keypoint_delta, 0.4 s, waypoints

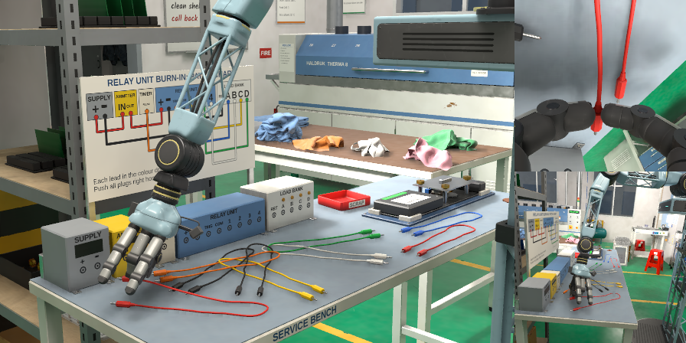R -266 523 1370, -35 91 -23, -17 -30 -94, 5, tips 0 -17 158, 30 105 172, 0 11 160, -30 105 172. Base. Camera 571, 0 21 98, 100 1 0

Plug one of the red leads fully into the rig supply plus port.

R491488492493497502491499512t500506496i500497501m500492496r500497501 B500500500
